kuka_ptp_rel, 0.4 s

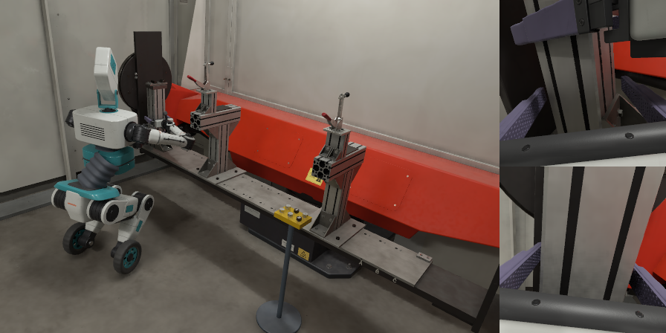R joints 67 27 -76 85 -33 5 -77, 627 97 222, 49 87 1, 87 -49 0, 128. L joints 52 19 -87 105 -37 -93 -89, 586 65 128, 99 15 0, 15 -99 0, 128. Torso joints 38. Base. Camera -1537 -1502 1043, 85 33 -41, 39 -92 7

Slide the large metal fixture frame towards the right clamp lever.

R: PTP_REL {A1 0.35, A2 -0.72, A3 -0.40, A4 -0.61, A5 -0.05, A6 -0.80, A7 0.18}
L: PTP_REL {A1 0.03, A2 -0.03, A3 0.02, A4 -0.06, A5 0.03, A6 0.04, A7 0.00}
